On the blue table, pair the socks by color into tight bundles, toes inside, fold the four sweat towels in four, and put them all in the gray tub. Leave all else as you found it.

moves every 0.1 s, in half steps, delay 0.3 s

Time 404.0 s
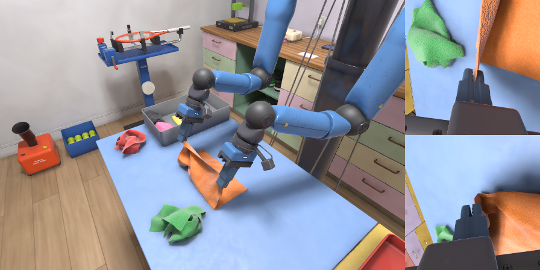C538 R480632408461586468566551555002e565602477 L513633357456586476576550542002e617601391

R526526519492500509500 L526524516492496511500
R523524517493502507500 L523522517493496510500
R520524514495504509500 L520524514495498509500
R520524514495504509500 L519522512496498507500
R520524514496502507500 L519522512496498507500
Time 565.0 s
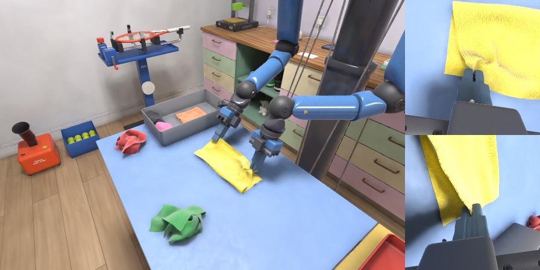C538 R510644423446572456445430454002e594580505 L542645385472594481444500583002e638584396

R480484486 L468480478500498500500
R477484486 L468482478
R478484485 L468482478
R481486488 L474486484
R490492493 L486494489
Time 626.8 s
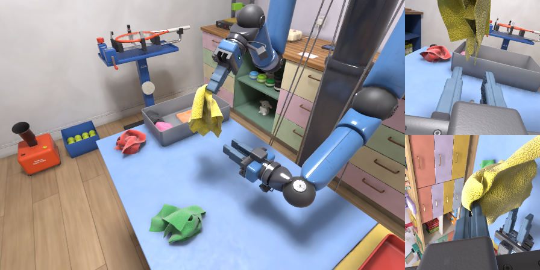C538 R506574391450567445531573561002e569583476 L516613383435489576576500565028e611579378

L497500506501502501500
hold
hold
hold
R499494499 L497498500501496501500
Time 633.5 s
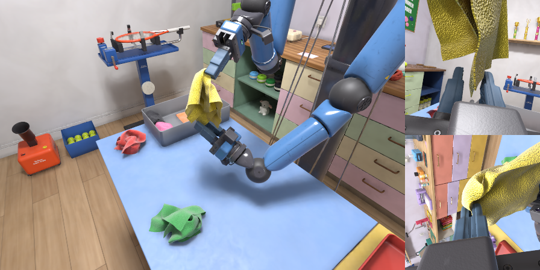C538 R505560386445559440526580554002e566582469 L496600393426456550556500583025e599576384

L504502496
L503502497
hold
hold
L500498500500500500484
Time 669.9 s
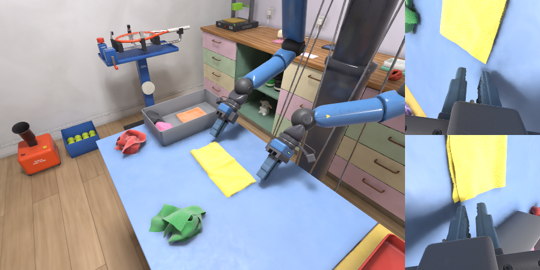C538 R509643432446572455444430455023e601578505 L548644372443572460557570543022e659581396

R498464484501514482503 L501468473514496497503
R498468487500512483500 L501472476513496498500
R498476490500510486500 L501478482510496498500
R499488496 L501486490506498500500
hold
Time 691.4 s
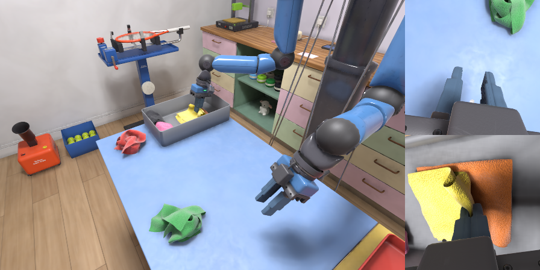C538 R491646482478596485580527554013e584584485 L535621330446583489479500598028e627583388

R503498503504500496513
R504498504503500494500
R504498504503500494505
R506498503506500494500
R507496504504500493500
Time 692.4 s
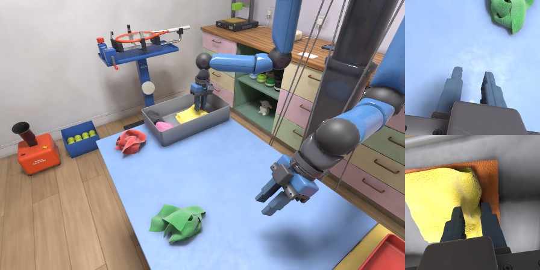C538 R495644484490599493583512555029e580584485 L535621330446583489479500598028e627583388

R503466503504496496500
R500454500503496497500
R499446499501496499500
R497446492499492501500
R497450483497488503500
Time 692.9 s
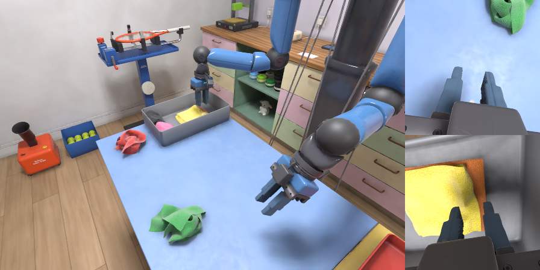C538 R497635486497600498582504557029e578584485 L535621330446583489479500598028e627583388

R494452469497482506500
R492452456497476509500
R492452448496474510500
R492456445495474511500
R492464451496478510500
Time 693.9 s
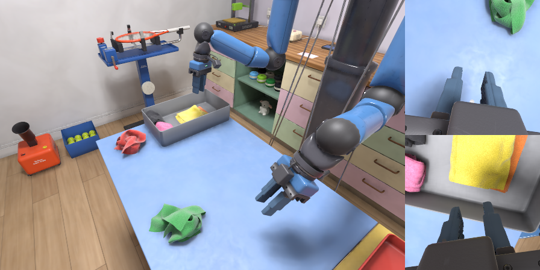C538 R494612468487599491558515580029e575584485 L535621330446583489479500598028e627583388

R500498500500498500500 L499500501500500500503
R498496493503492503500 L490502504500498500500
R497492486506486508500 L480506509500496500505
R494488480507482510500 L473510513500494500500
R494486477509478511500 L468512516500492500507
R494484475510474513500 L465512519500492500500
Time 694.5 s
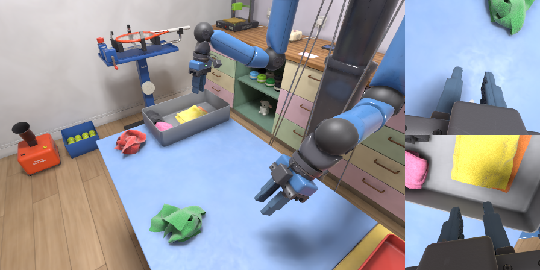C538 R493611466485599491554515583029e575584485 L533621330446583488478500598028e626583388

R494484472512472514500 L464514518500492500503
R494486472512472514500 L464514518501492499500
R497488472510472513500 L465514519501492499500
R497490472510472513500 L468512516500492500500
R498494476510472513500 L472512515500492500503
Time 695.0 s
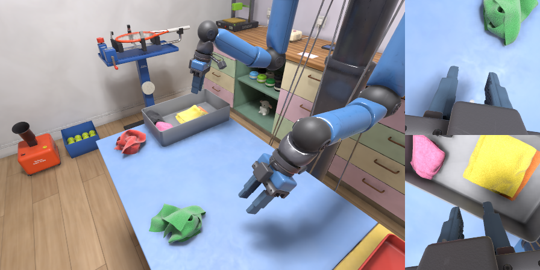C538 R491607459474596496528511595029e575584485 L523626336448584484470500596038e621583387

R500498477506472514500 L476510516500494500500
R502498477499470513500 L478510515500494500500
R504500476496468513500 L479510513500494500500
R504500476496468513500 L480510512500494500500
R505500477496468513500 L480512515501494499500
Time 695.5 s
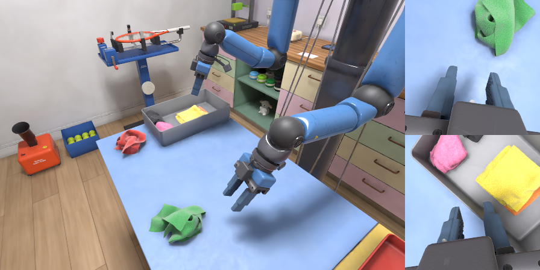C538 R491606452463593493500507600029e579584487 L515629340449584480464500593041e617582387

R505500477496466513500 L480512512500494500503
R507502476496466513500 L480510512500494500500
R505502474495466514500 L482510513500494500500
R507502476495466514500 L483510512500496500500
R508500477496466513500 L485510510501496499500
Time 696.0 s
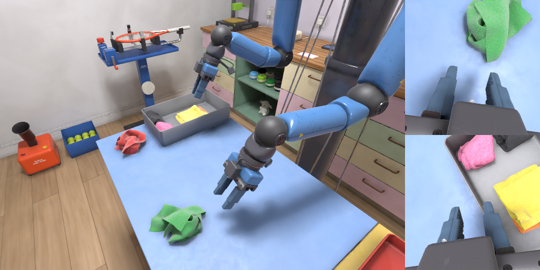C538 R492606446457588479470508595029e586583490 L510632343451584478459500591041e612581386

R507502479496468513500 L485508510501494499500
R505502477496470513500 L485508510500494500500
R507500479497470511500 L485510510500496500500
R507500481497472511500 L487510510500496500500
R505502483496476510500 L489506509500496500500
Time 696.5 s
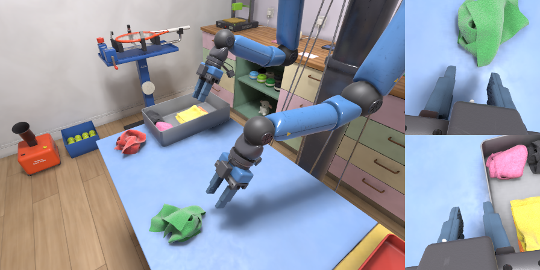C538 R494607438456580460438506579029e591583492 L505635346453584475454500589044e608579386

R505502486497478509500 L489504506500496500503
R504500487499480507500 L490506504
R503500489497484506500 L493506504500498500500
hold
hold
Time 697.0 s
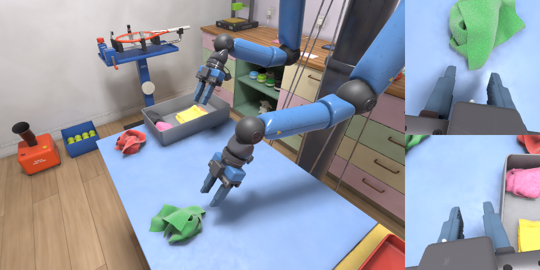C538 R496607434460575448421501562029e592582492 L501638348454585474451500587044e605578387

hold
hold
hold
L496508499
L491516497
L489520495
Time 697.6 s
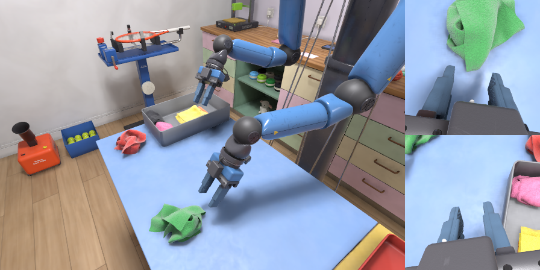C538 R496607433460574446419500559029e592582491 L501638349454585473450500587047e604578387

L489524495
L489526495
L487524493500500500497
L487526493
L487524493
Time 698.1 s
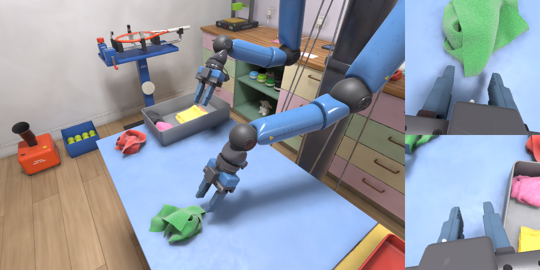C538 R496607433460574446419500559029e592582491 L498644347454585473450500587047e600576385

L490522496
L493516496
L497508497
hold
L500500500
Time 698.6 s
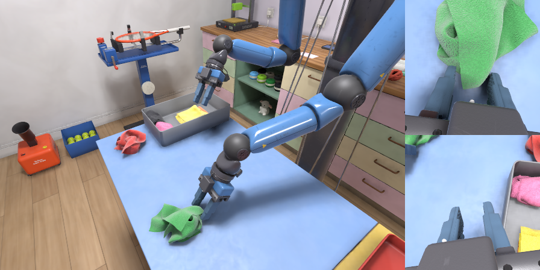C538 R496607433460574446419500559029e592582491 L495651346454585473450500587044e594573383

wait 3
L501500501501500499481
hold
L500498500
hold
hold
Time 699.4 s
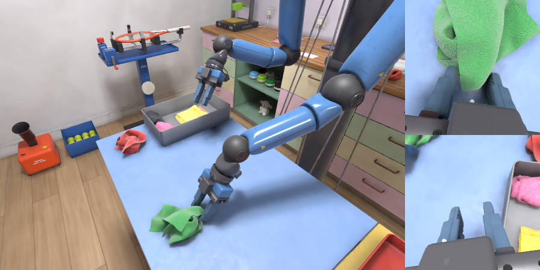C538 R496607433460574446419500559029e592582491 L495651346454585474450500587037e593572383

hold
L500500500500500500490
L500500500500500500490
L500500500500500500497
hold
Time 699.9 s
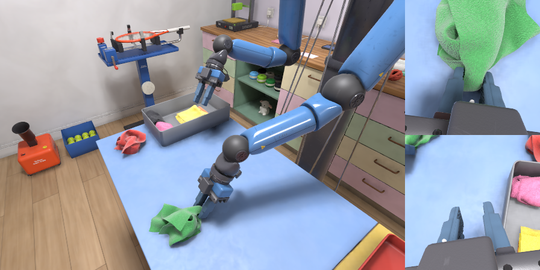C538 R496607433460574446419500559029e592582491 L495651346454585474450500587015e593572383

hold
L500500500500500500508
hold
hold
L500500500500500500494
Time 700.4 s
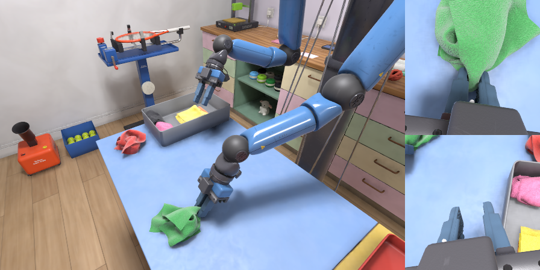C538 R496607433460574446419500559029e592582491 L494651346454585474450500587012e593572383

L500498500500500500494
L500498500500500500494
L501500501
L501500501500500500495
L500500500500500500495
L500500500500500500495
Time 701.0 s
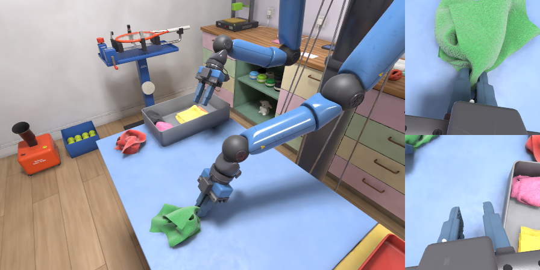C538 R496607433460574446419500559029e592582491 L495651346454585474450500587009e593572383

hold
hold
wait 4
R501498499500498500500 L499484499
R501500499500496500500 L497466497499502501500
R501500499499496501500 L497454497
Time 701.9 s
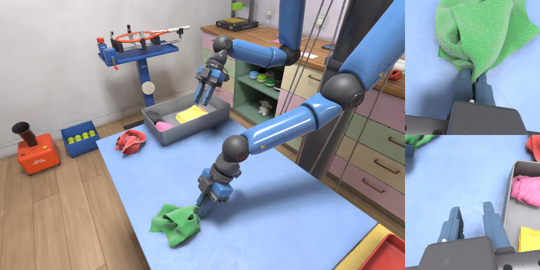C538 R496607433460574446419500559029e592582491 L494651346454585474450500586007e593572383

R503500497499496501500 L497448497499502501500
R503498497499496501500 L497444497
R503498497497496503500 L497442497499502501500
R504500496497494503500 L499442499
R504500496499494501500 L500442500499502501500
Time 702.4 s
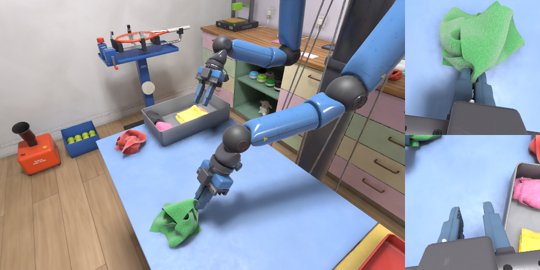C538 R496607432462573443417500556029e592582491 L494637345453584474451500587007e597574384

R503500494497492503500 L501442501499504504500
R503500494494492503500 L506440503497506506500
R503502494494490503500 L510438504496506507500
R505502491494488503500 L511436505496506507500
R505502491494488503500 L511438505495508509500
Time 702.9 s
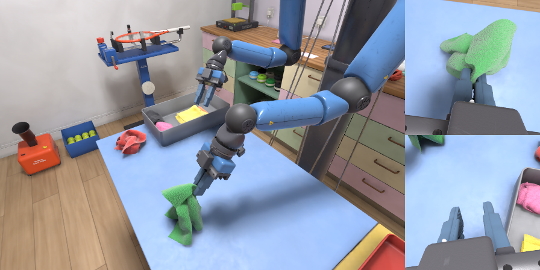C538 R497607431464570439414500551029e593582491 L494622345449582474454500589007e600576385

R505502491494490503500 L513438507496508510500
R505502491494490503500 L514438508496508510500
R507502490494488503500 L514438508496508510500
R505502489496488501500 L514440508496510510500
R505502489496488501500 L517440508496510510500
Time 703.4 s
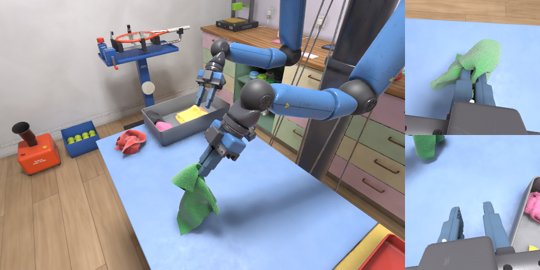C538 R499608428470565431408500540029e593582490 L498602347440576475461500592008e606579386

R507502490494488503500 L520440508497508509500
R507502490493488502500 L523440508496508510500
R507500490494488500500 L527440509496510510500
R508502489496488501500 L530440512497510511500
R507502487496486501500 L529442514497510511500
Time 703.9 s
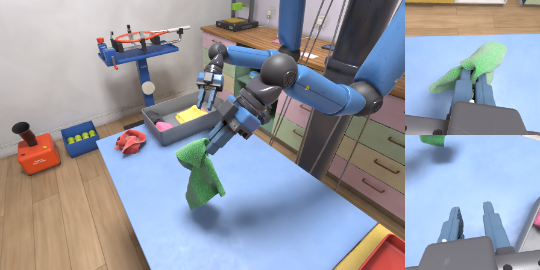C538 R500609425476561425405500530029e591583489 L503587349432569477468500595008e611580387

R507502487494486500500 L529448514497510511500
R507502487493488502500 L526452514497510511500
R508502486494488503500 L524454515496510510500
R507504484496488501500 L526456516496510510500
R505504483494488500500 L526460516497510511500
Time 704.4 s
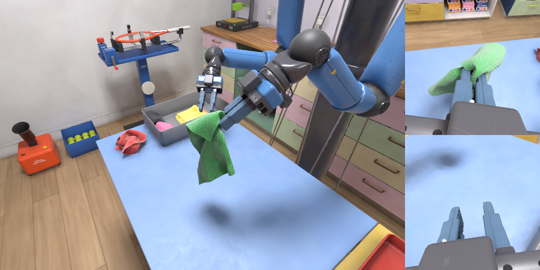C538 R502609422485557419402500518029e588583488 L511571353423561482478500597008e617582388

R505506483496488499500 L523466514499508510500
R505504486497492500500 L519474512499508507500
R503502491499496501500 L510484507
R500500497
hold
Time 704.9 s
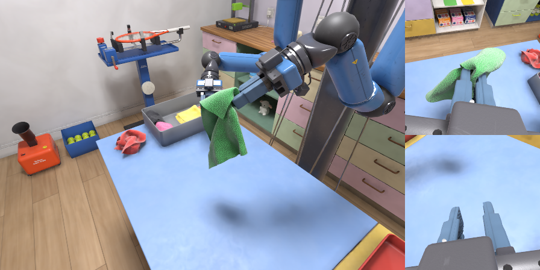C538 R504611417494554416400500507029e584584488 L518561357416553488487501599008e621583389

hold
hold
hold
hold
hold
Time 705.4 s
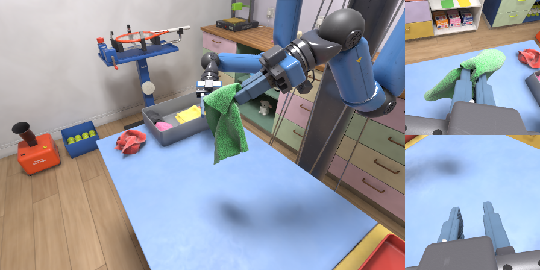C538 R504611417494554416400500507029e584584488 L518561357416553488487501599008e621583389

hold
hold
hold
hold
hold
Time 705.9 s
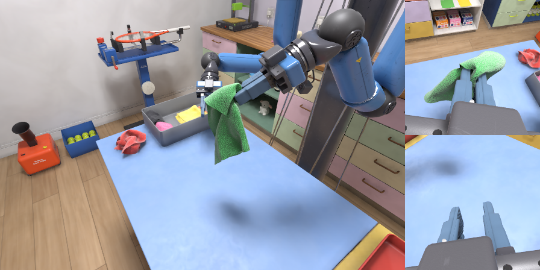C538 R504611417494554416400499507029e584584488 L518561357416553488487501599008e621583389

hold
hold
hold
hold
hold
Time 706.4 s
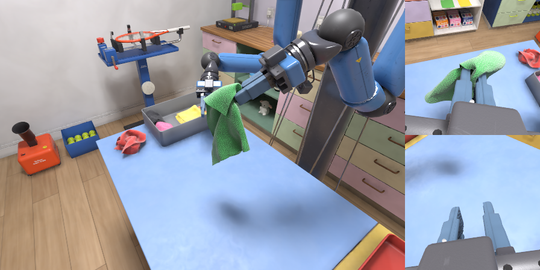C538 R504611417494554416400499507029e584584488 L518561357416553488487501599008e621583389

hold
hold
hold
hold
hold
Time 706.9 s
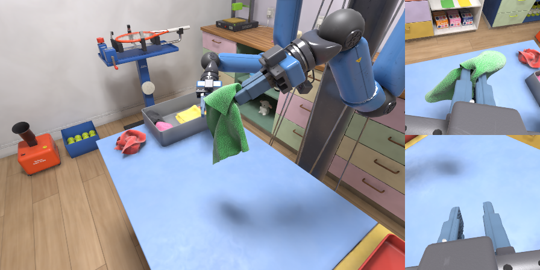C538 R504611417494554416400499507029e584584488 L518561357416553488487501599008e621583389

hold
hold
hold
hold
hold
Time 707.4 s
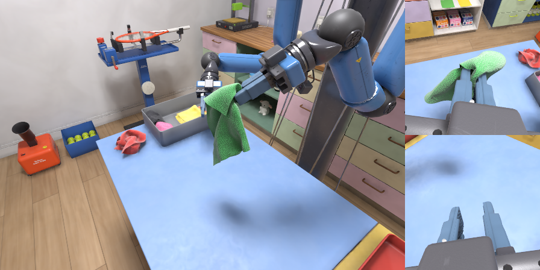C538 R504611417494554416400499507029e584584488 L518561357416553488487501599008e621583389

R499500496499496499500 L503516503501500493500
R498502490499492499500 L507536504504500484500
R497502489497490500500 L509546505504500479500
R497502489497488500500 L510550507502500474500
R497502486497488500500 L511554508504500473500
R498502484497488500500 L511556508504500473500
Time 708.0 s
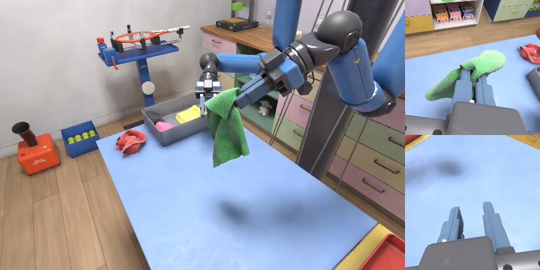C538 R503611416498553415400500503029e581584487 L519566358421560489487500599008e621583389

R497502486499488499500 L510556507504500473500
R497502489499488499500 L510554507502500474500
R497500489497490500500 L509548508502500477500
R498502490497492500500 L507538507504500482500
R500500494500494500500 L506520503501500490500
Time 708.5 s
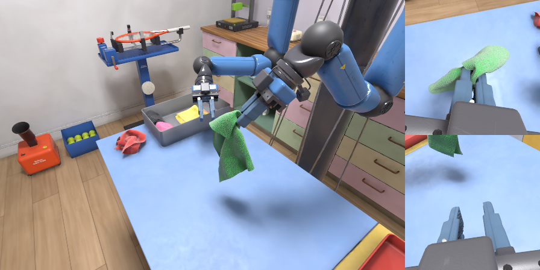C538 R502612411509551414401501490029e574584485 L522583360440580492486500599008e618582389

L503506500500500497500
hold
hold
L500498500
hold
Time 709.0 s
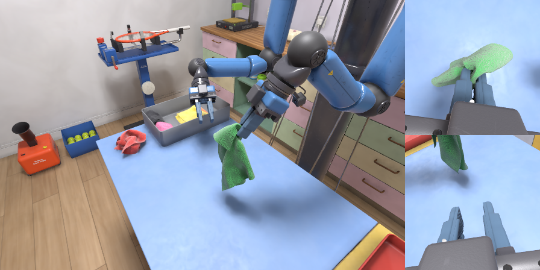C538 R502612410513550414401500486029e571584484 L523589361447585493486500599008e617582389

hold
hold
R500500500
hold
hold
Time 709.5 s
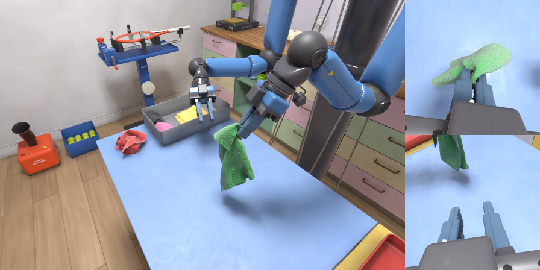C538 R502612410513550414401500486029e571584484 L523588361447585493486500599008e617582389

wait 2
R504498493494500500500 L500496500500496500500
R510496487490502499500 L497494500499492501500
R514496483489502497500 L497492500499492501500
R515494478486500497500 L499490501500490503500
R517494477484500499500 L499490501500488503500
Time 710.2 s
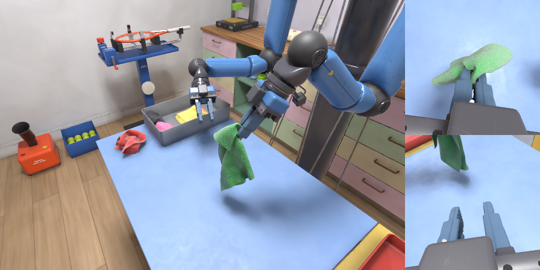C538 R503612408512547412401500486029e572584484 L523588361447584491483500599008e617582389

R517492477484502499500 L497492500499488501500
R517492477483502497500 L497490500499488501500
R516494474483500497500 L497488503499486501500
R518492473482500499500 L497490500499486501500
R519492474482502499500 L497490500500486503500
